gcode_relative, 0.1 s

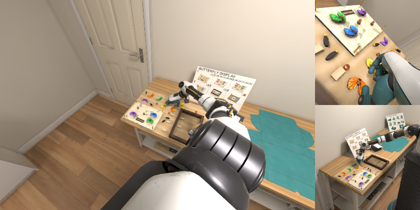R 369 -571 47, 0 0 -100, 84 54 0, 17, tips 17 24 106, 17 69 107, 6 44 74, -10 40 66, -21 39 59. Base. Head -46 49. Camera 46 -63 739, 46 -47 -75, -72 -70 0

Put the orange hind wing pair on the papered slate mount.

G91 G1 X0.1 Y0.0 Z-6.8 A0.0 B0.0 C0.0 S17.1
